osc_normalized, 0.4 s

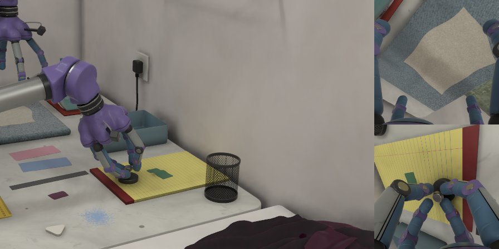R 711 -352 47, 48 -7 -87, -52 78 -34, 24, tips 0 -21 179, 22 0 179, 0 22 179, -23 0 179. L 604 258 151, 0 0 -100, 0 -100 0, 195, tips 0 110 179, 110 0 179, 0 -110 179, -110 0 179. Camera 111 -1534 621, 51 79 -33, 85 -53 5

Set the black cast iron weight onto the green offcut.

[0.000, -0.001, 0.004, 0.000, 0.000, 0.000, 0.98, 0.000, 0.044, -0.005, 0.003, 0.000, -0.002, 0.000, -0.005, -0.003, 0.033, 0.000, 0.001, 0.000, 0.000, 0.000, 0.000, 0.000, 0.000, -1.00, 0.000, 0.000, 0.000, 0.000, 0.000, 0.000, 0.000, 0.000, 0.000, 0.000, 0.000, 0.000]
